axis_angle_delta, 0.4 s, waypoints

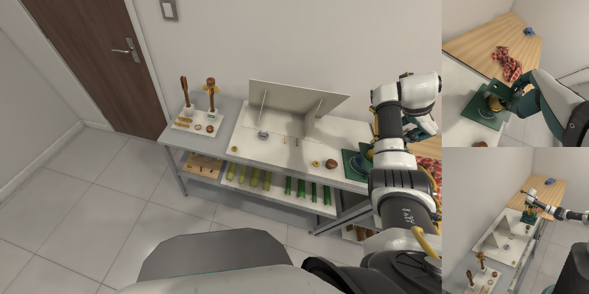R 408 -697 234, 4 0 -100, -38 -92 -2, 28, tips 15 25 124, 23 68 126, 6 68 125, -10 43 56, -22 42 51. Base. Camera 70 -15 705, 60 -6 -80, -10 -99 0

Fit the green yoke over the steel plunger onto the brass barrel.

position: 0.0 -0.1 -1.0; rotation: 0.06 0.06 1.00 1.1; gripper: 1.3; thumb: 0.4 3.3 -1.3; index: -0.2 -1.9 -0.6; middle: 0.0 -1.7 -0.7; ring: 0.0 0.0 0.0; little: 0.1 0.0 0.0
base: 0.0 0.0 0.0
